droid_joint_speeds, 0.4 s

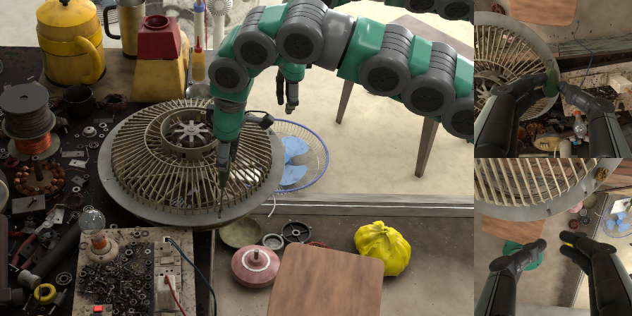R joints 27 20 -24 4 22 32 78, 755 -82 146, 1 2 -100, 50 -86 -1, 18, tips 0 -18 146, 12 17 146, -12 17 147. L joints -4 19 5 5 -4 33 -85, 784 257 241, 6 -3 -100, -19 98 -4, 12, tips 0 15 145, 12 -15 146, -12 -14 146. Camera 435 1195 1163, 24 -70 -67, -94 -35 3

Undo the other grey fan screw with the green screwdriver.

[-0.25, 0.12, 0.11, -0.06, -0.32, 0.02, 0.10, 0.86, 0.000, 0.000, 0.000, 0.000, 0.000, 0.000, 0.000, 0.000, 0.000, 0.00, 0.00, 0.00, 0.00, 0.00, 0.00, 0.00, 1.00, 0.000, 0.000, 0.000, 0.000, 0.000, 0.000, 0.000, 0.000, 0.000]
